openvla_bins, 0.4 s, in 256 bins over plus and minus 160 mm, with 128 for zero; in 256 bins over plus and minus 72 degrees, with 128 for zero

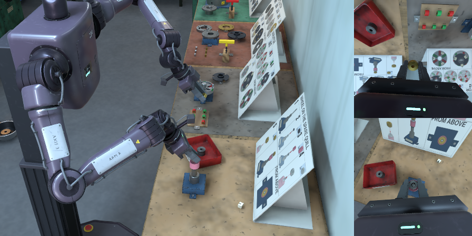R 62 132 1441, 59 57 57, 24 55 -80, 22. L 104 -91 1689, 62 64 44, 15 -66 74, 27. Base. Camera 1082, -1 -82 -57

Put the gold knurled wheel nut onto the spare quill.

128 130 130 128 128 128 93 128 128 128 128 128 128 0 128 128 128
